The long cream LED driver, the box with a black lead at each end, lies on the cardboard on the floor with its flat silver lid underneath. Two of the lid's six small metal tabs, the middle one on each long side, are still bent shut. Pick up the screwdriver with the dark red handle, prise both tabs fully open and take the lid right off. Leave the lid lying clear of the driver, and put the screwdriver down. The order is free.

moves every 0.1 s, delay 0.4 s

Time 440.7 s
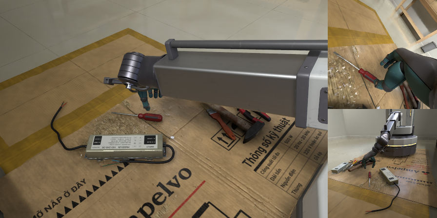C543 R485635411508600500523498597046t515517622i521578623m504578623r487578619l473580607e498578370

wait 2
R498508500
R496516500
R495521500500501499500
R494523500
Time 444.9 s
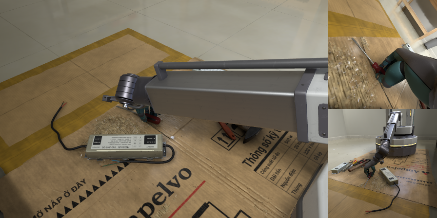C543 R482653411508600497525500597015t518534621i520566623m503562623r488558618l472560608e493593372

hold
hold
Rt499539476m502485493
hold
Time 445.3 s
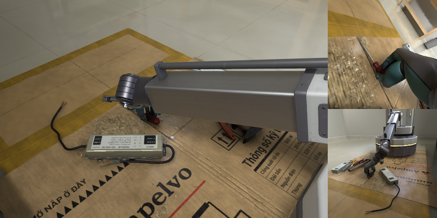C543 R482653411508600497525500597015t519535621i519566623m503562623r488557619l472560608e493593372

hold
Rt493518495i501488498m501492500r500504500l500516500
Rt494520494m502491500r500505499
Ri500489498m502491500r501505499l501516499
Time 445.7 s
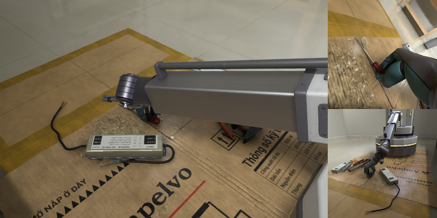C543 R482653411508600497525500597015t519534621i520566623m503562623r488558619l472560608e493593372

Rt501522492m502487496r501501498l501508499
Rt503522493r501496499
Ri500491498m500486495r500491499
Rt504521493r499492501
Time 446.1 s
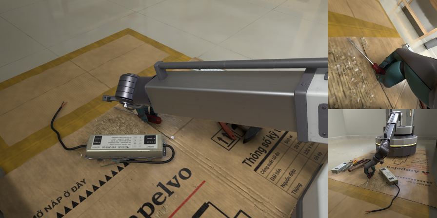C543 R482652411508600498525500597017t513532623i522564623m504564626r488564619l472574608e493593372

hold
Rt502521493r500499500
Rt500520494i499490498m500489496
Rt499519495r501500498
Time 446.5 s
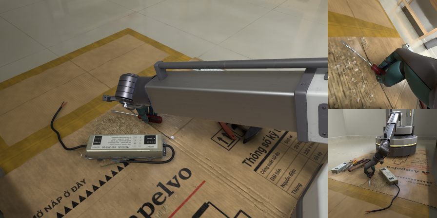C543 R482652411508600498525500597017t513531624i522563623m506563626r488562618l473579607e493593372

hold
Rt499519495i500490498r500499498
Rr500498499
hold
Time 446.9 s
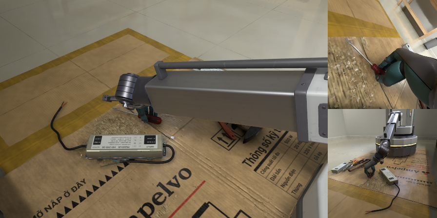C543 R482652411508600497525500597017t515531624i523563623m505562626r488560619l473579607e493593372

hold
hold
R500493500
R501484500501499499500
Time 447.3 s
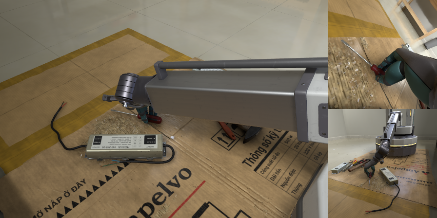C543 R482652411508600498525500597017t514529625i524561623m506562626r488560618l473579607e493593372

R502480503505495497500
R502482505508490494500
R503485506510487493500
R503488506511487492500
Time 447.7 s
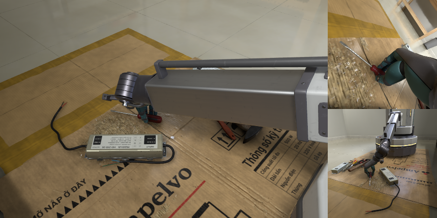C543 R482649411509600498525500597017t513529625i524560622m506561626r488560618l473579607e494590371

R502490506512486492500
R501489506512486492500
R500489505511486492500
R500489504511486492500
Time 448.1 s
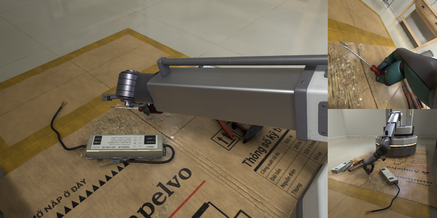C543 R483643414517598513508485599017t513529625i524560622m506561626r488560618l473579607e496588367

R499489504511486492500
R498488503512486493500
R497487503512486493500
R497487502511486492500
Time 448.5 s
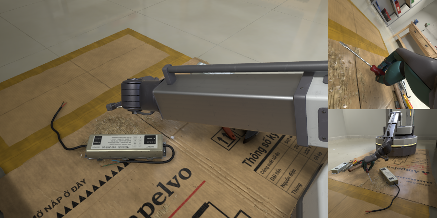C543 R484638417524591533485470594017t513529625i524560622m506561626r488560618l473579607e499590362

R496488502511486492500
R496488501511486492500
R495487500512486493500
R495487499512486493500
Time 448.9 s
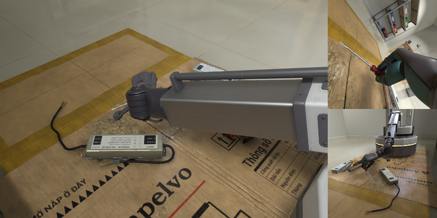C543 R483632419525581552463458583017t513529625i524560622m506561626r488560618l473579607e503591358

R494487498511486492500
R493487498511486492500
R492488497511486492500
R492489496511486492500
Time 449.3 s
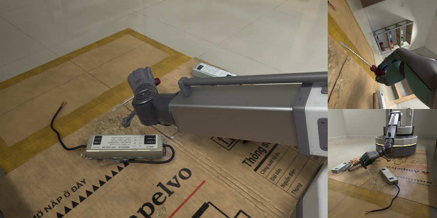C543 R480626419522568570443451566017t513529625i524560622m506561626r488560618l473579607e508593355

R492488494511486492500
R492488493511486493500
R492489493512486493500
R492489493512486493500
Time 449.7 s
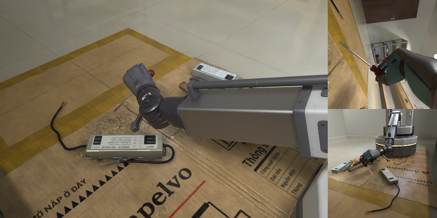C543 R477621419514554583425451544017t513529625i524560622m506561626r488560618l473579607e512594354

R491489491511486492500
R491490490511486492500
R491491490511485492500
R492491489511485492500
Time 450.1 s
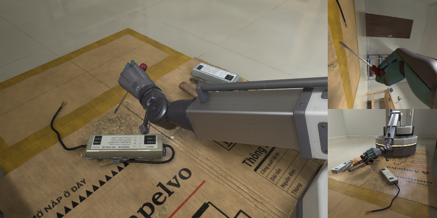C543 R473615416501538592413454520017t513529625i524560622m506561626r488560618l473579607e517594353

R492492487511486492500
R491493487511486492500
R491493486511486492500
R492493486512485492500
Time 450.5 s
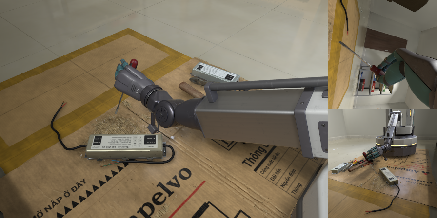C543 R469611412486524596407464495017t513529625i524560622m506561626r488560618l473579607e521594353

R493494485512485493500
R493495484511485493500
R494496483510486492500
R495496483510485493500
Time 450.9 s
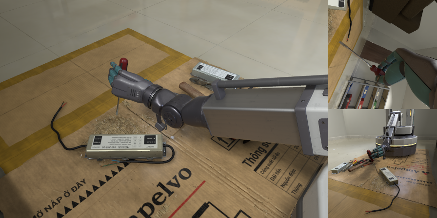C543 R464607406469511594407478472017t513529625i524560622m506561626r488560618l473579607e525593354

R497497483509483494500
R500498482507482496500
R504499482504481498500
R507500483501480499500
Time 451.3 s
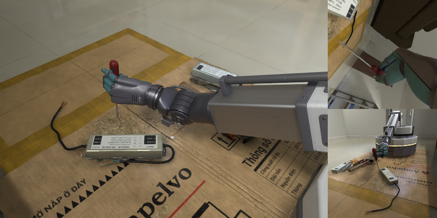C543 R461605398450502587413494451017t513529625i524560622m506561626r488560618l473579607e528591355

R509501484498480500500
R510501485497480501500
R510501485497480502500
R509501486497480502500
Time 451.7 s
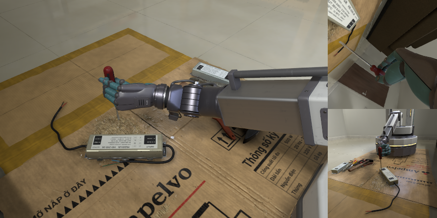C543 R462605390429498571429502429017t513529625i524560622m506561626r488560618l473579607e534590360

R508501486496480502500
R507501487497481501500
R505500491498487501500
hold
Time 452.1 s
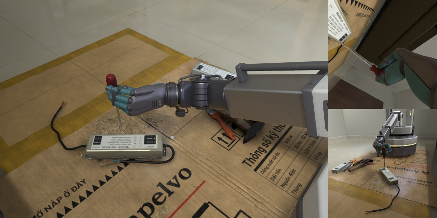C543 R465605383413499549451498413017t513529625i524560622m506561626r488560618l473579607e538591367

hold
hold
hold
hold
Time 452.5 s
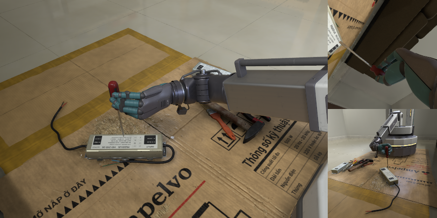C543 R467606378405500532468495405017t513529625i524560622m506561626r488560618l473579607e539592372

R499499501
hold
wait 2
R503500494499492501500
R506502488498485501500
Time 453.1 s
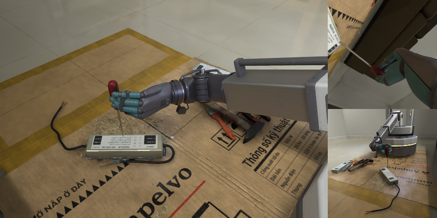C543 R467605379405499532468494405017t513529625i524560622m506561626r488560618l473579607e538592373

R506508487497483501500
R504513489497485501500
R502517493499490501500
R501519496
R501519498
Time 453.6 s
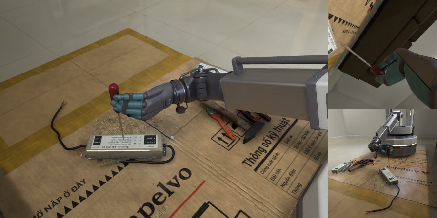C543 R468607374401499517484492402017t513529625i524560622m506561626r488560618l473579607e537594377

R500516499
R500509499
R500503499
R500500500500500499500
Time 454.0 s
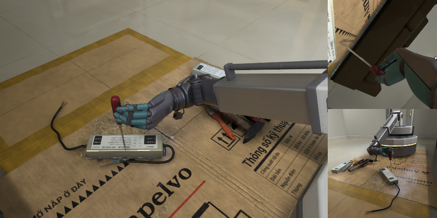C543 R469614372400498508492491401017t513529625i524560622m506561626r488560618l473579607e536602379

hold
hold
hold
R500502501498499503500
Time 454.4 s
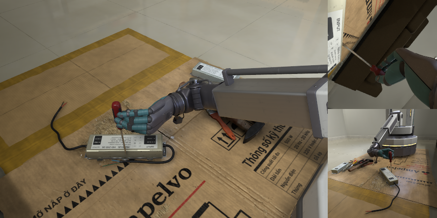C543 R469617371400498508492491401017t513529625i524560622m506561626r488560618l473579607e536604379

R501505502497497505500
R501507502497497505500
R500506501
R500506500
R500506500
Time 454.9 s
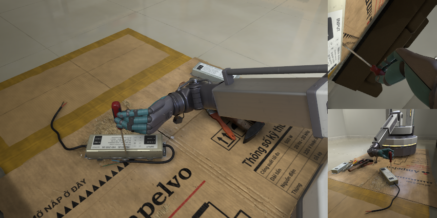C543 R469617371400496507494489401017t513529625i524560622m506561626r488560618l473579607e535607380

R500504500
hold
hold
R500502500
